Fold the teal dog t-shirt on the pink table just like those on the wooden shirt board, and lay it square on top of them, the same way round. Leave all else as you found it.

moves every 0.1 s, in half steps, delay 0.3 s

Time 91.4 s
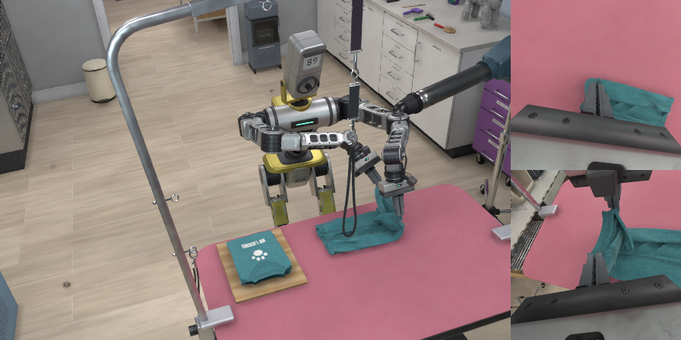C535 R596792627552563443421509439003e497746647 L604796591513595470404504473002e618754676

R518500511500496500500 L526500514500496500500 B500500482
R525500515500494500500 L532500516500494500500 B500500480
R528500518500494500500 L534500517500492500500 B500500479
R528500518500492500500 L538500520500492500500 B500500478
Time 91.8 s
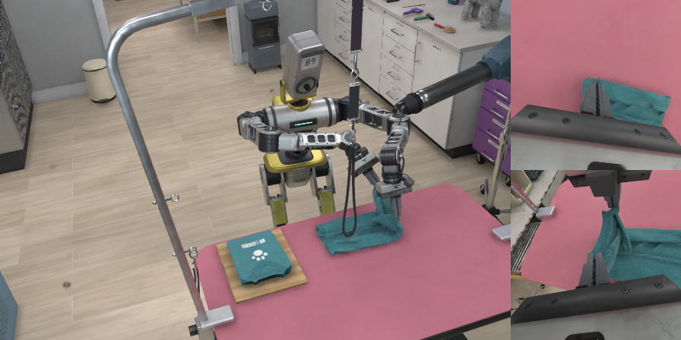C535 R594792626551563442420509440003e495746649 L602796590512595470403505475002e618754674

R531500521500492500500 L541500523500492500500 B500500477
R533500520500492500500 L544500524500492500500 B500500476
R534500522500492500500 L544500524500492500500 B500500476
R534500522500492500500 L546500523500492500500 B500500477
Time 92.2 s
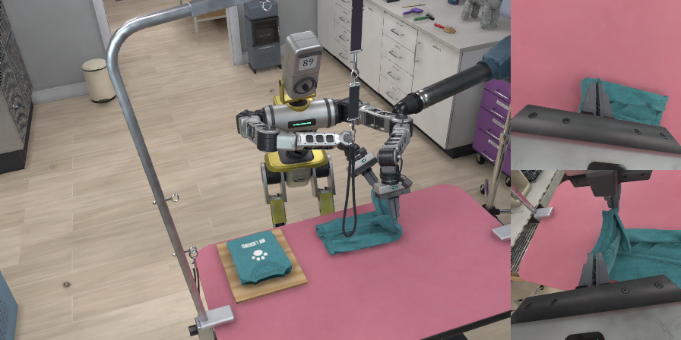C535 R592792625550563441420509441003e494747652 L600796589512595470403504475002e620755672

R535500524500490500500 L548500524500492500500e532494523 B500500478
R537500523500490500500e525496511 L548500524500492500500 B500500479
R533500520500492500500 L546500523500490500500 B500500480
R531498521500492500500 L541500523500492500500 B500500482
